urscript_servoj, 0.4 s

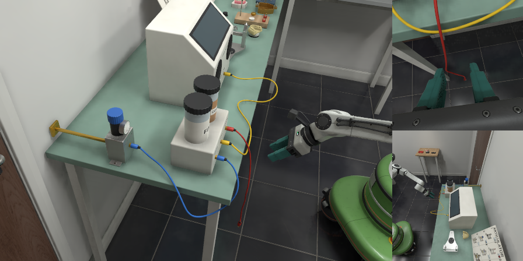R joints -73 83 120 122 -35 -34 134, 747 19 852, 59 -33 -74, -49 -87 0, 41. Torso joints 447. Base. Camera 1211 721 1644, -20 -72 -67, -97 23 4
servoj([-1.2805, 1.4413, 2.0989, 2.1260, -0.6107, -0.5907, 2.3363])
rq_move(145)
set_torso([0.447])
set_base([0.000, 0.000, 0.0000])

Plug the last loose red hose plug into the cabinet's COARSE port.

servoj([-1.2813, 1.4509, 2.0905, 2.1342, -0.6233, -0.5949, 2.3380])
set_torso([0.402])
